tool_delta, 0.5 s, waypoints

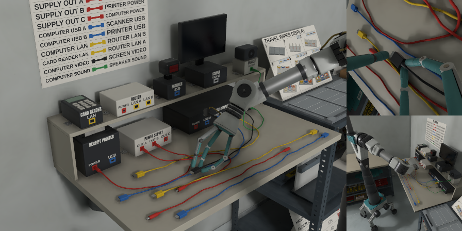R 86 747 1187, -52 78 -36, 65 63 43, 24, tips 0 -38 199, 7 5 200, -7 4 199. Base. Camera 1621, 0 42 91, 100 1 0

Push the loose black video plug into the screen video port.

R503498491573501500500i500500500m500500500 B500500500
